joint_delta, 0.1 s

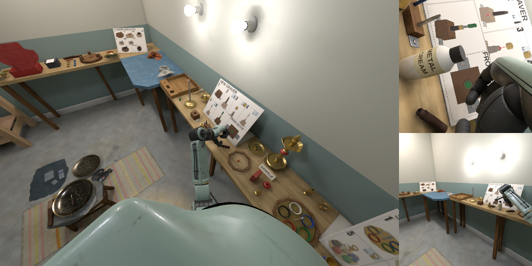R joints -47 14 104 -48 -85 11, 574 270 77, 30 -48 -83, 95 27 18, 14, tips 22 33 129, 23 80 131, 8 52 89, -13 48 80. Torso joints 594. Base. Head 41 50. Camera 88 51 770, 48 42 -77, 66 -75 0

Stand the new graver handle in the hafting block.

R501496486500513512500t500500500i500500500m500500500r499500500
